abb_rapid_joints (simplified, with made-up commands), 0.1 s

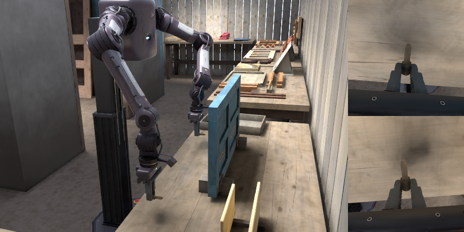R joints 63 71 -123 71 -32 8 98, 327 -547 70, 0 0 -100, -1 -100 0, 15. L joints 62 28 -117 92 -50 -26 150, 333 109 67, 0 0 -100, -1 -100 0, 15. Torso joints 874. Base. Camera 738 -1518 692, -30 91 -30, 95 30 -3
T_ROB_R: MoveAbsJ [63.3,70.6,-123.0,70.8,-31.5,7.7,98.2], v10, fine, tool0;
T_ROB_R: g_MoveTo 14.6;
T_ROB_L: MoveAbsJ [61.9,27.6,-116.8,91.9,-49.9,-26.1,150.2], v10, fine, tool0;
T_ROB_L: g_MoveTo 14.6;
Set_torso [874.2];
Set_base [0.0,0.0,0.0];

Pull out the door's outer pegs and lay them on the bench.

T_ROB_R: MoveAbsJ [57.6,65.9,-122.6,64.4,-27.0,10.0,99.8], v300, fine, tool0;
T_ROB_R: g_MoveTo 0.0;
T_ROB_L: MoveAbsJ [58.5,25.7,-117.5,86.7,-46.2,-26.0,147.0], v300, fine, tool0;
T_ROB_L: g_MoveTo 0.0;
Set_base [-0.1,-0.2,0.0];
